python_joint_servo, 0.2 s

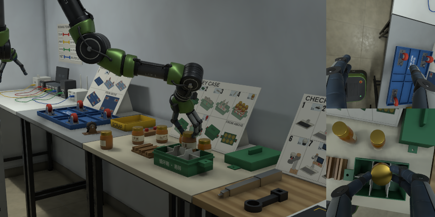R joints 45 19 61 35 -104 28, 484 -493 128, 32 3 -95, 18 -98 3, 38, tips 0 -27 144, 12 28 146, -12 28 146. L joints 75 10 92 46 -81 102, 302 690 249, 17 17 -97, 99 -2 17, 126, tips 0 75 145, 12 -74 147, -12 -74 147. Torso joints 788. Base. Camera -557 -1558 507, 64 74 -19, 76 -65 0
right.servo_j([0.794, 0.333, 1.065, 0.608, -1.815, 0.488])
right.gripper.move(0.038)
right.move_thumb(0.000, -0.027, 0.144)
right.move_index(0.012, 0.028, 0.146)
right.move_middle(-0.012, 0.028, 0.146)
left.servo_j([1.318, 0.180, 1.606, 0.804, -1.405, 1.774])
left.gripper.move(0.126)
left.move_thumb(0.000, 0.075, 0.145)
left.move_index(0.012, -0.074, 0.147)
left.move_middle(-0.012, -0.074, 0.147)
torso.move(0.788)
base.move(0.000, 0.000, 0.000)

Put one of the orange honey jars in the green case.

right.servo_j([0.794, 0.358, 0.958, 0.597, -1.747, 0.440])
right.gripper.move(0.023)
right.move_thumb(0.000, 0.002, 0.132)
right.move_index(0.012, 0.002, 0.137)
right.move_middle(-0.012, 0.002, 0.137)
